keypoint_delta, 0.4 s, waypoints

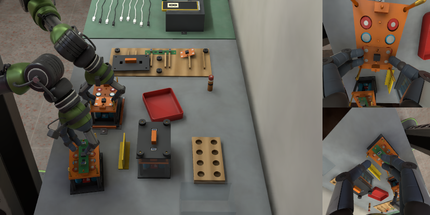R -215 832 730, 0 100 0, -86 0 51, 23, tips 0 -20 145, 12 19 147, -12 20 147. L -194 925 1010, 1 100 1, 100 -1 -3, 51, tips 0 35 132, 12 -34 133, -12 -34 133. Base. Camera 1004, 0 69 73, 100 0 0

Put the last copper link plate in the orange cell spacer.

R500500500504500498496500502t500500500i500501500m500501500 L532477519490501516501499485t500495499i500504499m500504499 B500500500
